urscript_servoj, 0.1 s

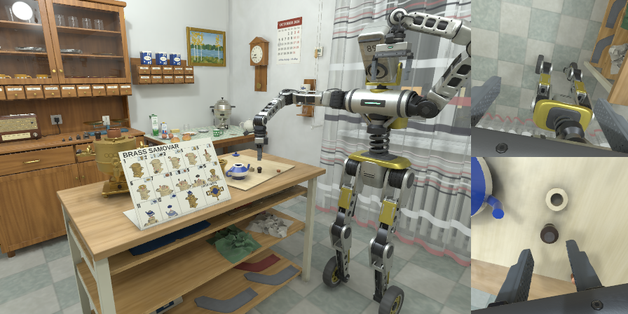R joints 100 70 -122 88 94 -67 64, 429 -444 100, 0 0 -100, -75 -66 0, 40. L joints 157 34 -111 96 145 -106 59, 307 148 528, 0 0 -100, 0 -100 0, 110. Torso joints 476. Base. Camera 1469 659 524, -59 -76 -27, -79 62 -1
servoj([1.7380, 1.2228, -2.1292, 1.5276, 1.6492, -1.1730, 1.1192]) # right
rq_move(163) # right
servoj([2.7452, 0.5987, -1.9398, 1.6695, 2.5371, -1.8440, 1.0228]) # left
rq_move(0) # left
set_torso([0.476])
set_base([0.000, 0.000, 0.0000])

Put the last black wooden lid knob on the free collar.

servoj([1.7214, 1.2160, -2.1303, 1.5190, 1.6492, -1.1568, 1.1180]) # right
